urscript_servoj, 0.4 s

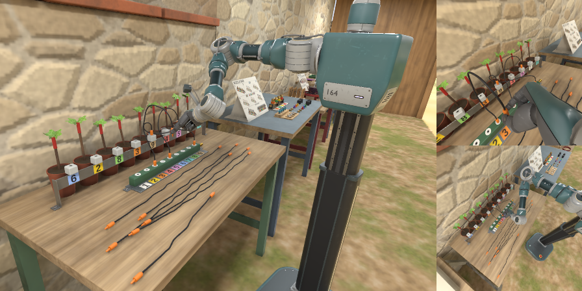R joints 79 91 -116 125 -152 101 18, 320 -527 219, 50 -50 -71, -71 -70 0, 2, tips 15 34 125, 16 57 126, 6 45 63, -10 43 56, -22 42 51. Torso joints 827. Base. Camera 926 284 558, -68 -64 -37, -70 71 6
servoj([1.3711, 1.5864, -2.0308, 2.1762, -2.6566, 1.7698, 0.3204])
rq_move(251)
set_thumb([0.015, 0.034, 0.125])
set_index([0.016, 0.057, 0.126])
set_middle([0.006, 0.045, 0.063])
set_ring([-0.010, 0.043, 0.056])
set_little([-0.022, 0.042, 0.051])
set_torso([0.827])
set_base([0.000, 0.000, 0.0000])

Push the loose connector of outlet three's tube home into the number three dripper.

servoj([1.3712, 1.5847, -2.0306, 2.1754, -2.6559, 1.7705, 0.3205])
rq_move(255)
set_thumb([0.015, 0.044, 0.122])
set_index([0.017, 0.048, 0.123])
set_middle([0.006, 0.044, 0.063])
set_little([-0.022, 0.042, 0.050])
set_base([0.000, 0.000, 0.0002])
